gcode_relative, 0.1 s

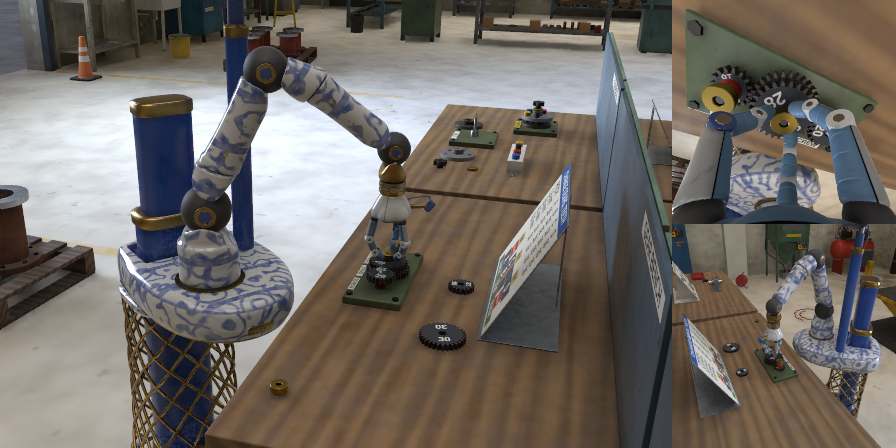R 270 359 933, 0 0 -100, 54 -84 0, 24, tips 0 -20 145, 19 4 145, -13 18 146. Base. Camera 1531 -663 1648, -77 53 -37, 56 83 1

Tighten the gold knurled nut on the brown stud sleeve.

G91 G1 X0.0 Y0.0 Z0.0 A0.0 B0.0 C0.0 S9.8
